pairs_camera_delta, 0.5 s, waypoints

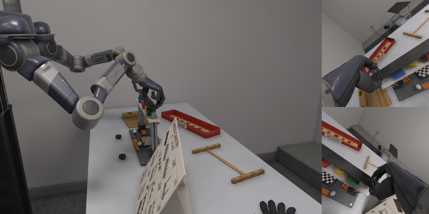R -34 -8 1125, 3 96 29, 97 -10 24, 25, tips 15 25 124, 24 65 126, 7 65 125, -10 42 56, -22 42 51. L -118 -104 1450, 2 96 29, -97 9 -23, 25, tips 15 -25 124, 24 -65 125, 6 -65 125, -10 -43 56, -22 -41 51. Base. Camera 1340, -2 -96 -29

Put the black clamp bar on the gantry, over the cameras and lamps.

R: position x=+0 y=+7 z=+3 rotation rx=-0.5 ry=+0.3 rz=+0.6 grip=-14 thumb thumb_x=+2 thumb_y=+18 thumb_z=-5 index index_x=-1 index_y=-9 index_z=-2 middle middle_x=-1 middle_y=-8 middle_z=-3 ring ring_x=+0 ring_y=+0 ring_z=+0 little little_x=+1 little_y=+0 little_z=+0 | L: position x=+0 y=+7 z=+2 rotation rx=+0.3 ry=+0.0 rz=+0.3 grip=-14 thumb thumb_x=+2 thumb_y=-17 thumb_z=-5 index index_x=-1 index_y=+9 index_z=-3 middle middle_x=-1 middle_y=+9 middle_z=-3 ring ring_x=+0 ring_y=+0 ring_z=+0 little little_x=+1 little_y=+0 little_z=+1 | base forward=+0 left=+0 turn_left=+0.0
